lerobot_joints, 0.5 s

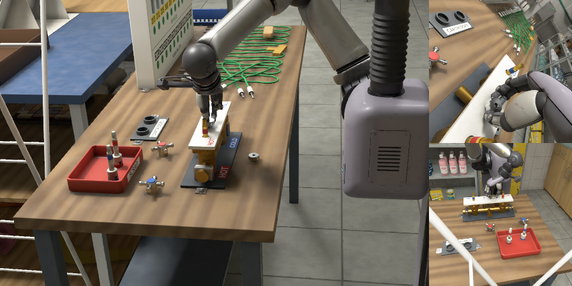R joints 150 18 41 106 -57 -95 146, 425 -123 913, 0 0 -100, -4 -100 0, 19, tips 13 23 104, 20 54 105, 5 54 105, -9 36 47. Torso joints 594. Base. Camera 168 1147 1495, 17 -88 -44, -99 -16 -6
{"j1.pos": 150.0, "j2.pos": 17.5, "j3.pos": 41.5, "j4.pos": 106.0, "j5.pos": -57.2, "j6.pos": -95.1, "j7.pos": 145.7, "grip.pos": 23, "thumb_x.pos": 12.5, "thumb_y.pos": 22.8, "thumb_z.pos": 104.4, "index_x.pos": 19.6, "index_y.pos": 53.9, "index_z.pos": 105.2, "middle_x.pos": 5.1, "middle_y.pos": 54.4, "middle_z.pos": 104.7, "ring_x.pos": -8.5, "ring_y.pos": 35.8, "ring_z.pos": 46.8, "t1.pos": 594.2, "forward.pos": 0.0, "left.pos": 0.0, "turn_left.pos": 0.0}

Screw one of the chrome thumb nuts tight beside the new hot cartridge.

{"j1.pos": 153.9, "j2.pos": 1.9, "j3.pos": 25.5, "j4.pos": 96.6, "j5.pos": -34.6, "j6.pos": -92.6, "j7.pos": 149.5, "grip.pos": 28, "thumb_x.pos": 12.4, "thumb_y.pos": 20.3, "thumb_z.pos": 104.4, "index_x.pos": 19.4, "index_y.pos": 56.7, "index_z.pos": 105.1, "middle_x.pos": 5.2, "middle_y.pos": 57.3, "middle_z.pos": 104.8, "ring_x.pos": -8.5, "ring_y.pos": 35.3, "ring_z.pos": 47.1, "t1.pos": 594.2, "forward.pos": 0.0, "left.pos": -0.1, "turn_left.pos": 0.0}
